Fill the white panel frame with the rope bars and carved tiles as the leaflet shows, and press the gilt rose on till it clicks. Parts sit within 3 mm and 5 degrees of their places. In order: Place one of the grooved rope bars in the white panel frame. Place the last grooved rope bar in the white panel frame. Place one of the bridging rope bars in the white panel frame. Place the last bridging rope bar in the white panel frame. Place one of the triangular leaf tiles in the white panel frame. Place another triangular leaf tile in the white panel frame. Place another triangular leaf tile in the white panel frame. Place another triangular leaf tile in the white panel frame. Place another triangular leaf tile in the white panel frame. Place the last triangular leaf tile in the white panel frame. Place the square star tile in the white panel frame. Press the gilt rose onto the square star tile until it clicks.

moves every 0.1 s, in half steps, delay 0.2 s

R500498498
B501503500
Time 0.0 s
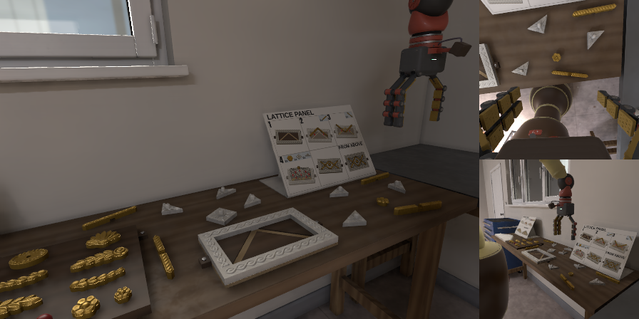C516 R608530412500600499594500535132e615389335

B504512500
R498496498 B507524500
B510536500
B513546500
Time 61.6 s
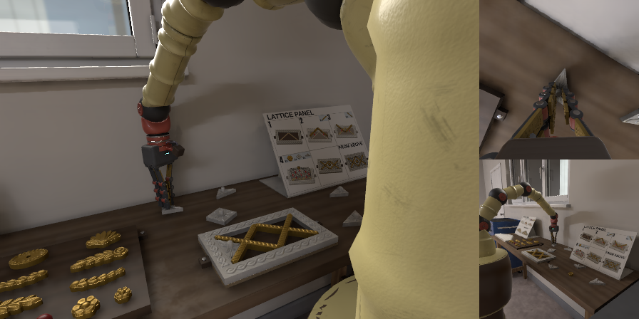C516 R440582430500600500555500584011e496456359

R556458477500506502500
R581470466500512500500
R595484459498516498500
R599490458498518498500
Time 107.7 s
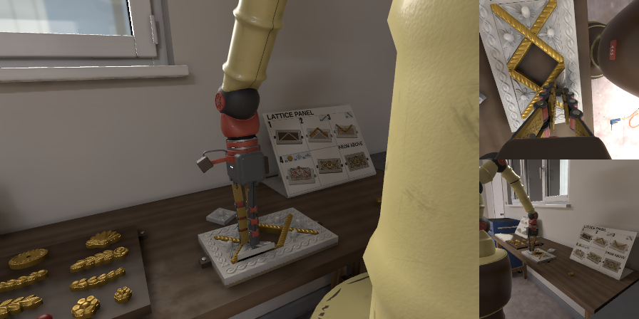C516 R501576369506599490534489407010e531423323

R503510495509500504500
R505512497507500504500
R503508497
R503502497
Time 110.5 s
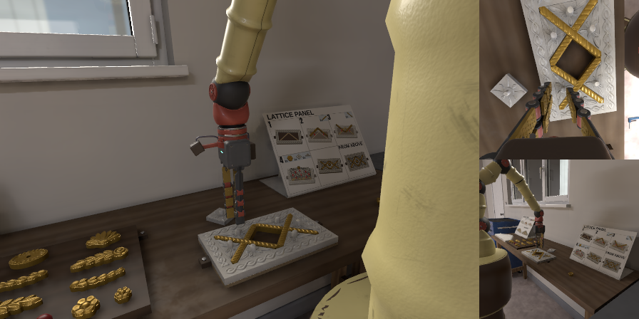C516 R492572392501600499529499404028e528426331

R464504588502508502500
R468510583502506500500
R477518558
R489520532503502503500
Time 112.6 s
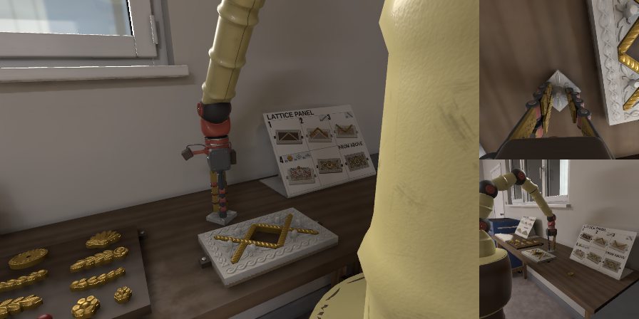C516 R482583416500600500523500403027e519439350

hold
hold
hold
R502494500
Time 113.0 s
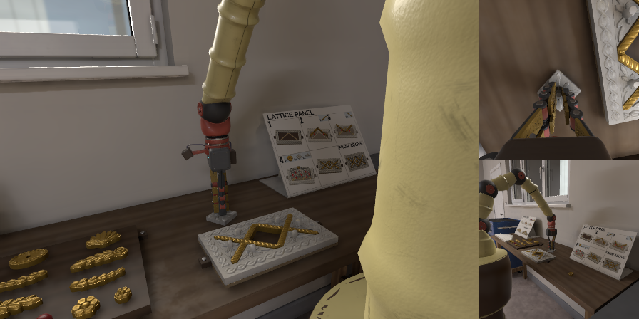C516 R482583416500600500523500403011e519439350

R502478498
R505458495
R516440481500496502500
R535436463499492504500
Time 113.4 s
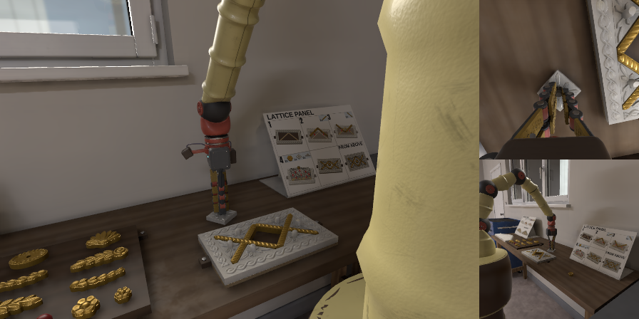C516 R482582416500600500523500403010e519438350

R554450440499488506500
R568472425497486505500
R571490417497484505500
R573498418495484505500
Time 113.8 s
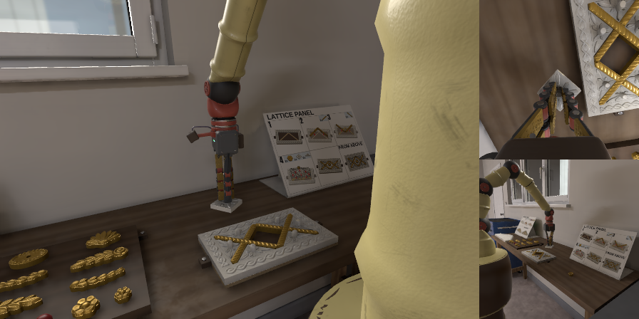C516 R489570408497600500528501404010e527429339

R573504420495484505500
R568510425497486505500
R549518443497490503500
R530522466
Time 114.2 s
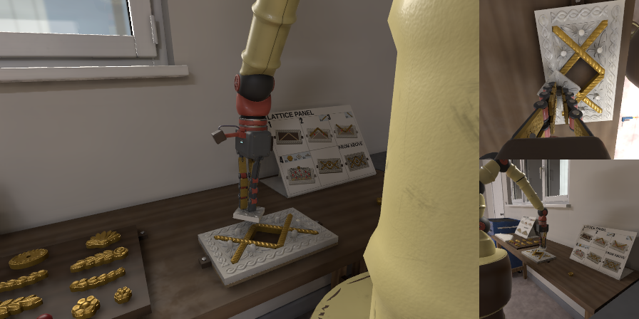C516 R504569391492600497539500408009e537423327

R513516486
hold
R502496498
hold
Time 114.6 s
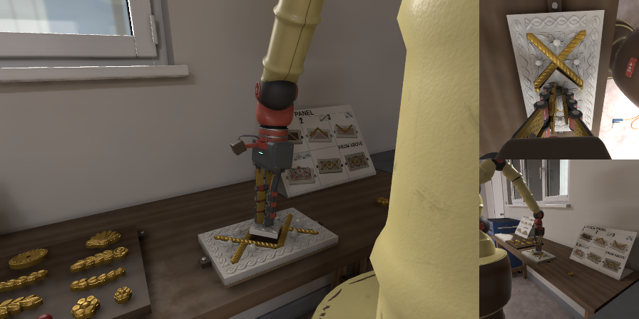C516 R511574382491599496543500410009e539422324

hold
hold
hold
R502496500
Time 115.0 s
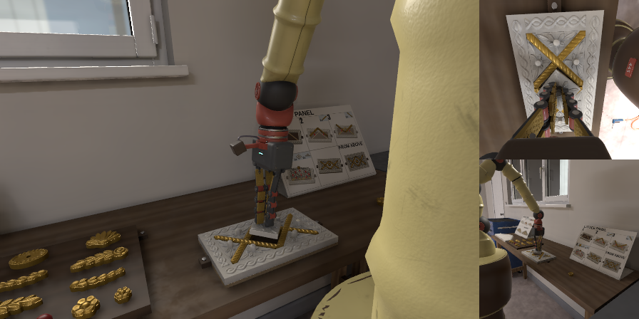C516 R511574382491600496543500410009e540422324

R502496500
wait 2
R500498498500508498500
R498498498501516494500
R498502498
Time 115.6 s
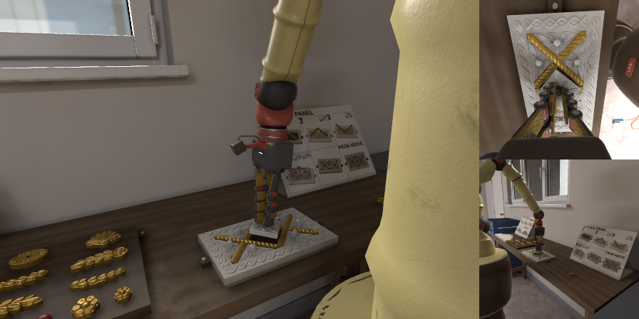C516 R511574383491600496542500409009e539422324

R500506498
R504508499
R504508499
R506504501
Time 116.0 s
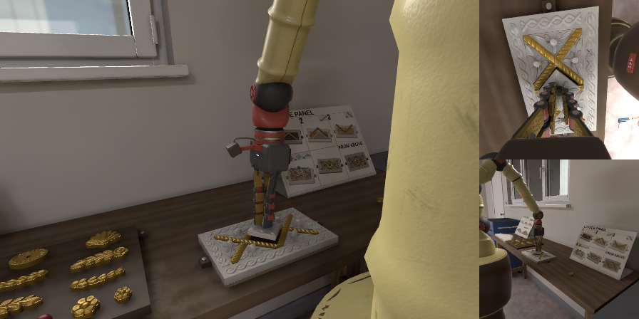C516 R510575382494600497536499407009e538423325

R508502502502500498500
R506502499504502493500
R500506498506500489500
R498510498505500489500
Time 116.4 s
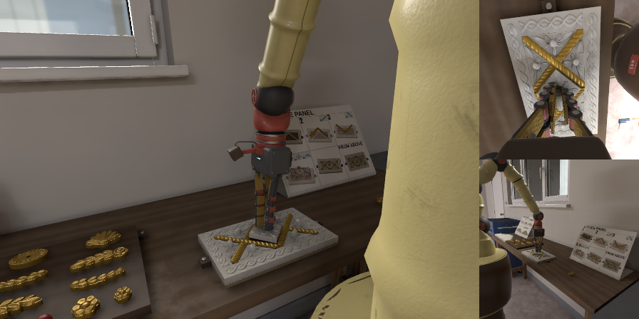C516 R511577383495600497536499407009e538423326

R498512498504500493500
R498510498503500497500
R498510498503500497500
hold
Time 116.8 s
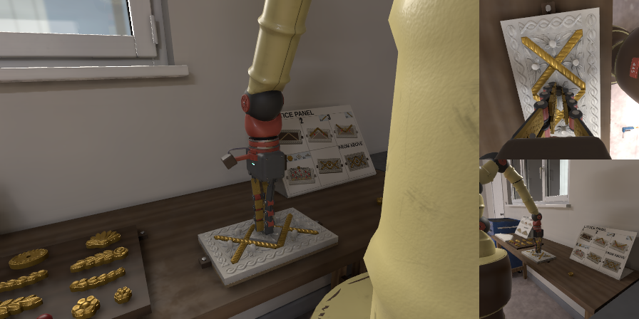C516 R510579382502600501536500407009e535424327

hold
hold
R502498498500500500539
hold
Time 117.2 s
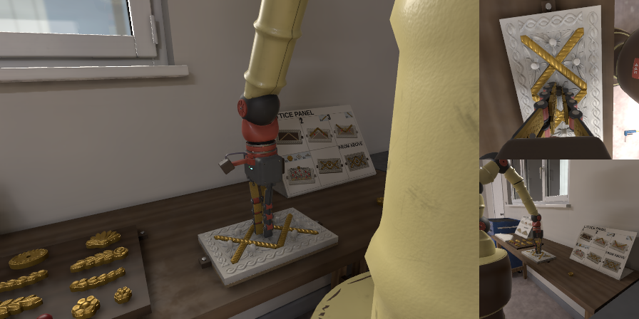C516 R510580382503600501536500407009e534425327

hold
hold
R502498498
hold
hold
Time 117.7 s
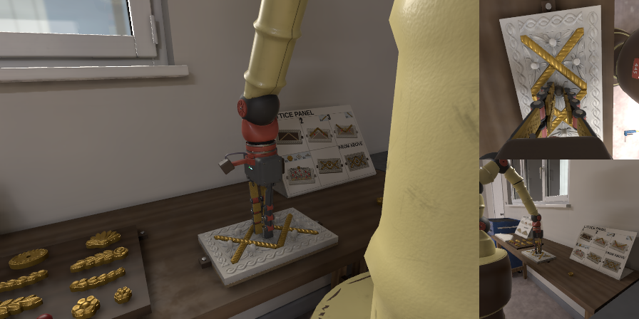C516 R510580382503600501536500407025e534425327

hold
hold
hold
R502496500
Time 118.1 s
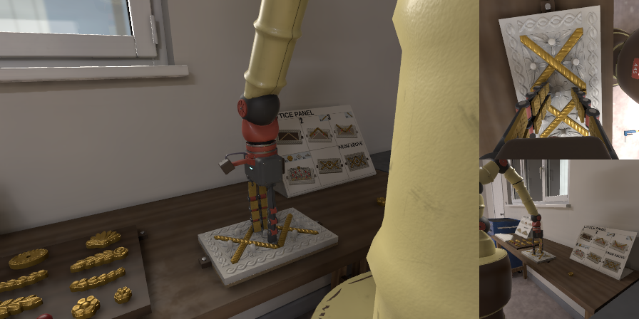C516 R510580382503600501536500407047e534425327

R502482500
R506466501
R528460510
R553464522500502502500
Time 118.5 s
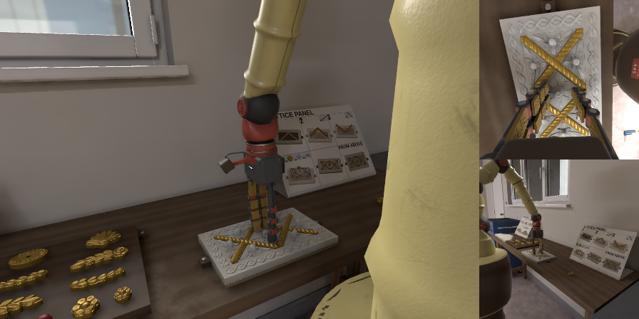C516 R510578382503600501536500407048e535423325

R576476535499504504500
R591488542497506503500
R597496544498506502500
R598498546500506500500
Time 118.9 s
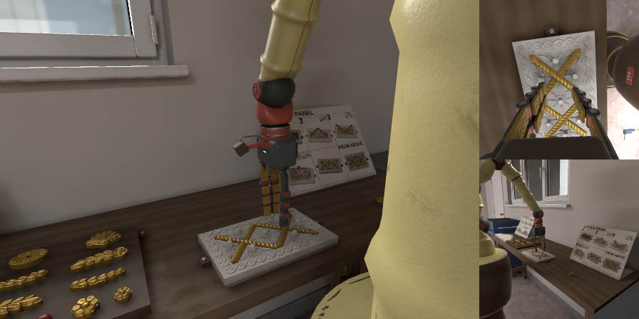C516 R522572388501600501534501406048e542422325

R599498544500506498500
R599496544500506498500
R597496544500506498500
R597496546502506498500
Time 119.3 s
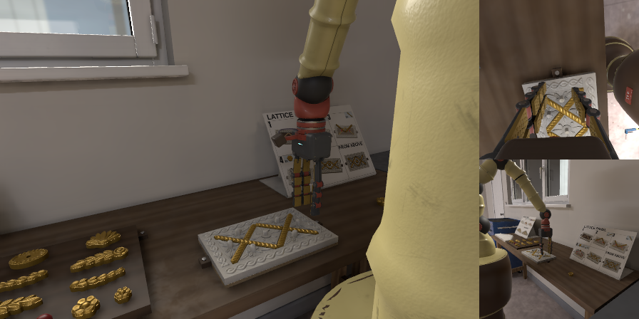C516 R540572397499600500530500405048e548423329

R597498544501506496500
R597498544501506496500
R597498546501506496500
R597498544500506498500
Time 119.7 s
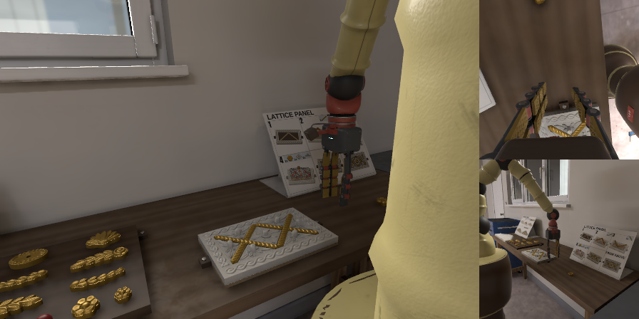C516 R564572408499600500526500403048e558426338

R597498544500506498500
R595498543500506498500
R593502543501506496500
R585508541503506497500
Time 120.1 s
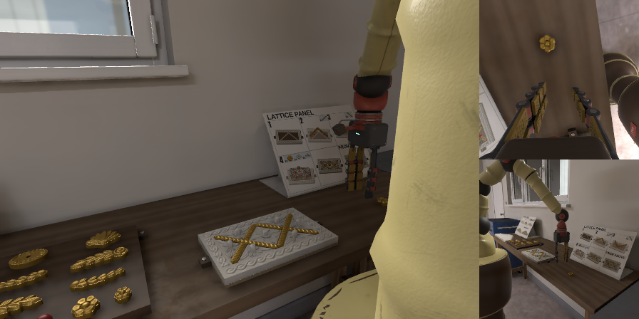C516 R582572416499600499522500402048e565429343

R561516530
R537520516
R515512505
R502502500500500498500
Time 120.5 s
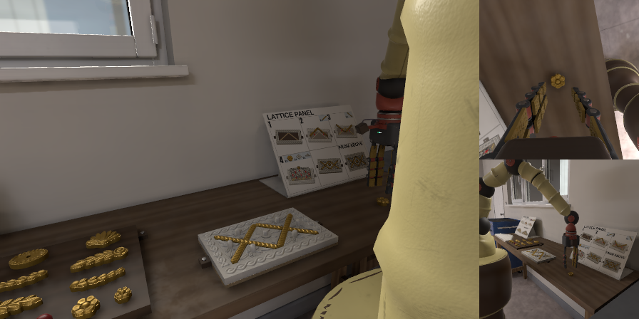C516 R600575425499600500518500402048e573435351

hold
R498498498
hold
hold
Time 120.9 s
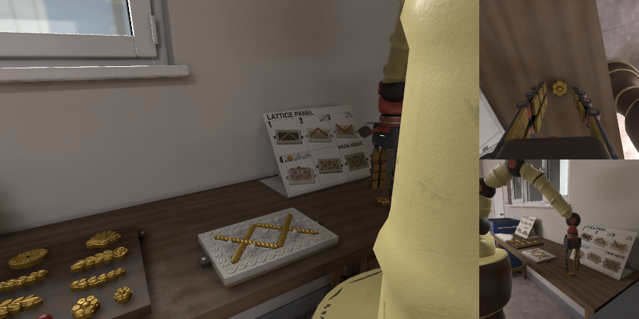C516 R602577426500600500518500402048e575436352

R497496497
hold
hold
hold
R499506496
